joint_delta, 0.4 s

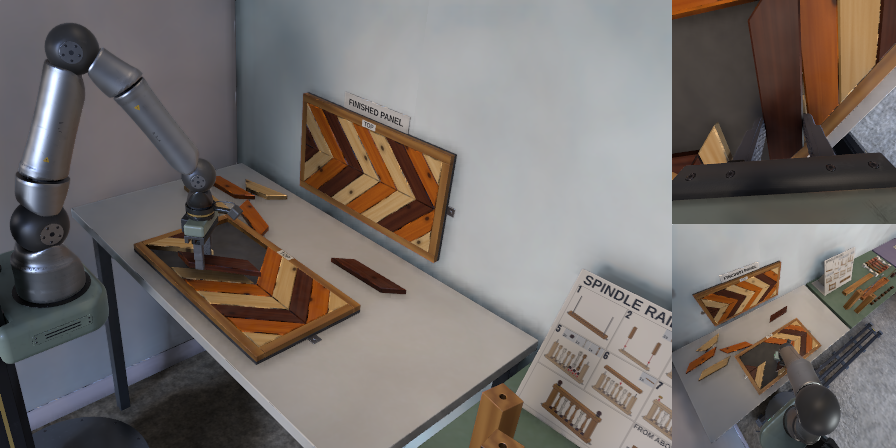R joints -5 13 -30 135 11 33 17, 355 -134 55, 1 0 -100, -77 -64 0, 43. Torso joints 452. Base. Camera -310 -1264 888, 61 62 -49, 74 -67 6

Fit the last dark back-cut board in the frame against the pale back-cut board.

R400474542562476457611490 B500500500
